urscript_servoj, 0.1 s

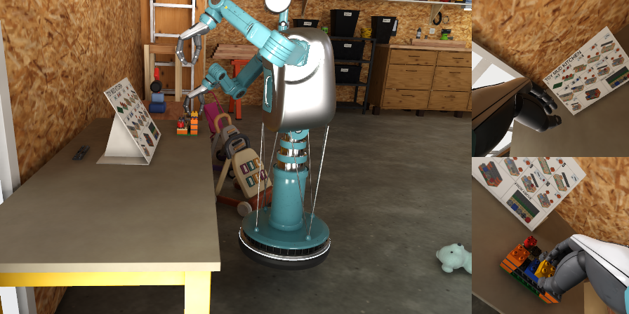R joints 42 24 -51 122 10 -100 57, 474 -106 816, 0 -1 -100, 100 -3 0, 31, tips 14 24 124, 22 70 125, 4 70 125. L joints 106 69 -65 115 76 -93 48, 500 332 1097, 0 0 -100, -100 -9 0, 14, tips 15 -32 125, 21 -61 126, 4 -62 126. Torso joints 238. Base. Camera 499 1832 1223, -12 -94 -31, -99 11 5
servoj([0.7351, 0.4251, -0.8915, 2.1249, 0.1695, -1.7480, 0.9907]) # right
rq_move(172) # right
set_thumb([0.014, 0.024, 0.124]) # right
set_index([0.022, 0.070, 0.125]) # right
set_middle([0.004, 0.070, 0.125]) # right
servoj([1.8551, 1.1974, -1.1273, 2.0134, 1.3296, -1.6265, 0.8401]) # left
rq_move(217) # left
set_thumb([0.015, -0.032, 0.125]) # left
set_index([0.021, -0.061, 0.126]) # left
set_middle([0.004, -0.062, 0.126]) # left
set_torso([0.238])
set_base([0.000, 0.000, 0.0000])

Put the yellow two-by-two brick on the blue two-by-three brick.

servoj([0.7367, 0.4243, -0.8908, 2.1257, 0.1706, -1.7509, 0.9903]) # right
rq_move(149) # right
set_thumb([0.015, 0.020, 0.124]) # right
set_index([0.022, 0.074, 0.125]) # right
set_middle([0.004, 0.074, 0.125]) # right
rq_move(218) # left
set_thumb([0.015, -0.033, 0.125]) # left
set_index([0.021, -0.062, 0.126]) # left
